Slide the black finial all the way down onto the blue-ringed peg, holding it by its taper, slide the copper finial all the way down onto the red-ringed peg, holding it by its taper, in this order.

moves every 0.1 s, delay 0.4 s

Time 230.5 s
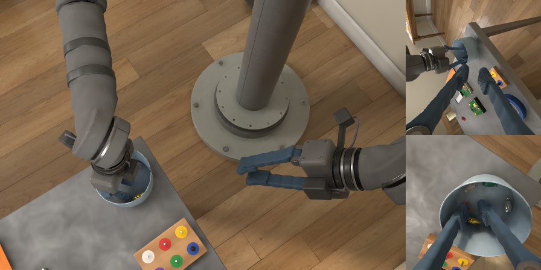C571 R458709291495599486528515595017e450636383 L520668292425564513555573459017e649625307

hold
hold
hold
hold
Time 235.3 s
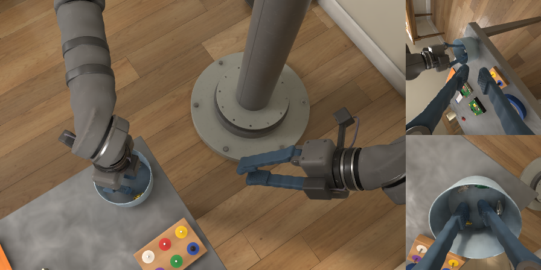C571 R459710295498600492523508597017e450635383 L520668292425564513555573459017e649625308

R499500494494500501500
hold
hold
hold
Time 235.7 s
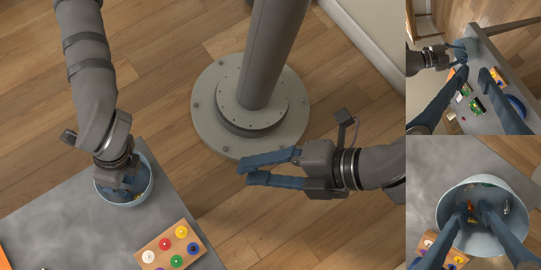C571 R459710292496598481522519596017e446637386 L520668292425564513555573459017e649625307

hold
hold
hold
hold
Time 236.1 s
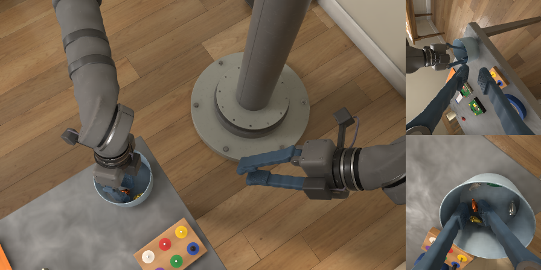C571 R459710290495597476522524594017e445638387 L520668292425564513555573459017e649625308

hold
hold
hold
hold
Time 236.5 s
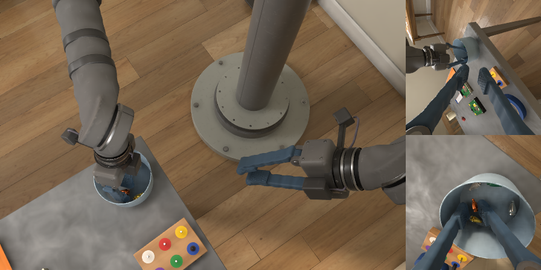C571 R459710290495597476522524594017e445638387 L520668292425564513555573459017e649625308

hold
hold
hold
R500501500504500500500
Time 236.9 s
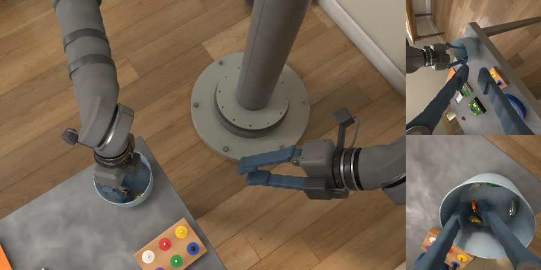C571 R459710290495597476522524594017e445638387 L520668292425564513555573459017e649625307

R499501500508501499500
R500502500513502497500
R500503500515502496500
R500505501512501497500
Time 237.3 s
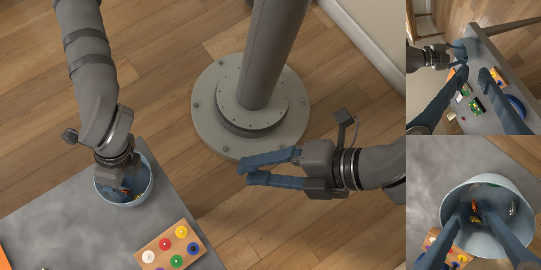C571 R459710290495597476522524594017e445638387 L520668292425564513555573459017e649625307

R501506502509498498500
R500506503506493499500
R500504504505488499500
R500502505504482500500
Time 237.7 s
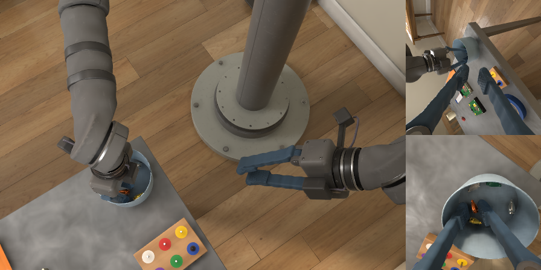C571 R458711290498599490524510596017e452635381 L520668292425564513555573459017e649625307

R500501506503479500500
R502501506502477500500
R503501506502476500500
R503500506501476500500
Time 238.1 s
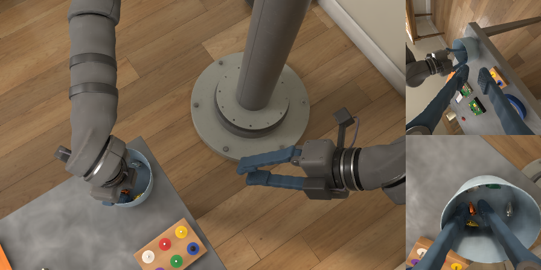C571 R459712291500600497516503599017e460634376 L520668292425564513555573459017e649625307

R502500506500476500500
R500500506500476500500
R499500506500477500500
R499500505500480500500
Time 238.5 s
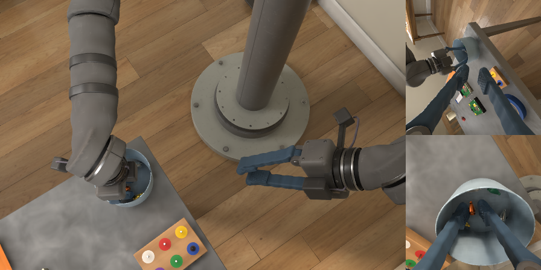C571 R459713293500600500490500600017e460633376 L520668292425564513555573459017e649625307

R500500504500485500500
R504500504500490500500
R508499503
hold
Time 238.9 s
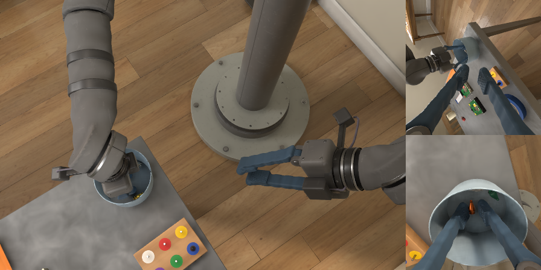C571 R459713295500600500464500593017e457632377 L520668292425564513555573459017e649625307

R504499501
hold
hold
hold
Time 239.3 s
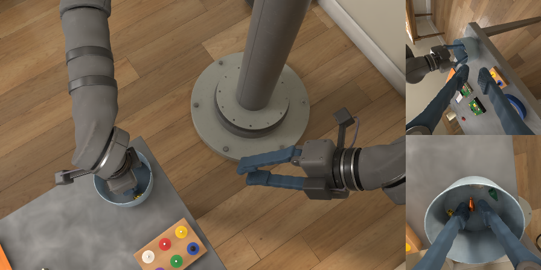C571 R461713296500600500454500589017e454632379 L520668292425564513555573459017e649625307

hold
hold
hold
hold
hold
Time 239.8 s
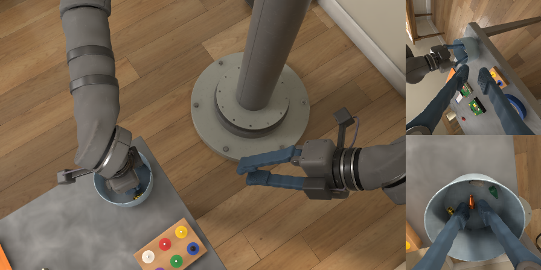C571 R461712297500600500454500589017e454632379 L520668292425564513555573459017e649625308

hold
hold
hold
hold
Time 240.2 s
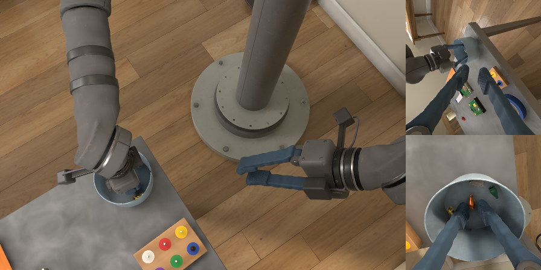C571 R461712297500600500454500589017e454632379 L520668292425564513555573459017e649625308

hold
hold
hold
R501500500501501498500
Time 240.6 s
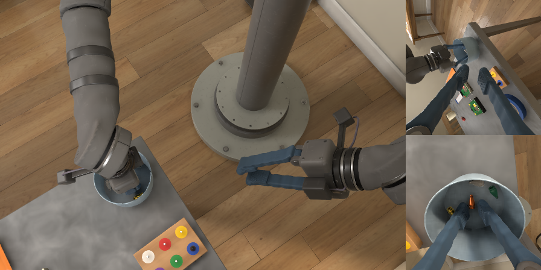C571 R461712297500600500454500589017e454632379 L520668292425564513555573459017e649625308

R502499500502503496500
R503499500503505493500
R504499500504507491500
R504499500504507491500
R504499500503506493500
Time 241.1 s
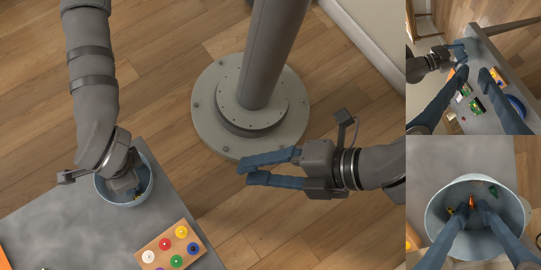C571 R461712297501600500454500589017e454632379 L520668292425564513555573459017e649625307

R503500501502504495500
R502502500
R500503500
R500503500
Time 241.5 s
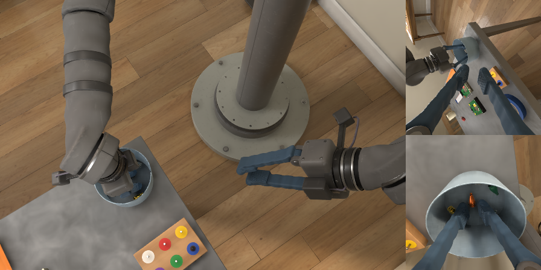C571 R462712297510599504461500592017e458632376 L520668292425564513555573459017e649625307

R500503500
hold
R500500500
hold
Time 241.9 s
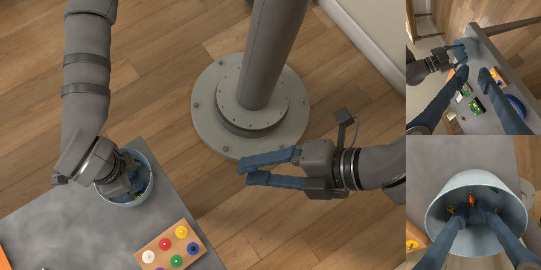C571 R463712297513599505463500593017e460632375 L520668292425564513555573459017e649625307

hold
hold
hold
hold
